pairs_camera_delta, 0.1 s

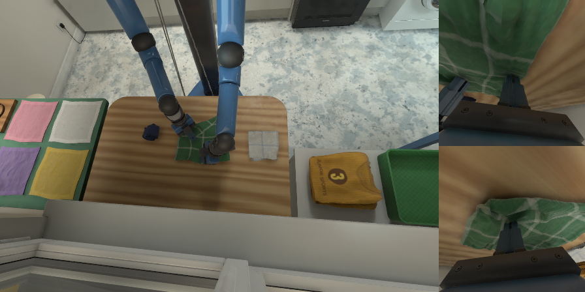R -129 -39 956, 33 56 76, 78 -61 11, 4. L -76 61 914, -42 33 84, 10 94 -32, 4. Base. Camera 1028, -12 -32 -94

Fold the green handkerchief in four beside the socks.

R: position x=-8 y=-12 z=+7 rotation rx=+1.0 ry=-0.6 rz=+0.5 grip=+3 | L: position x=+1 y=+1 z=+2 rotation rx=-0.1 ry=+0.2 rz=-0.1 grip=+3 | base forward=+0 left=+0 turn_left=+0.0
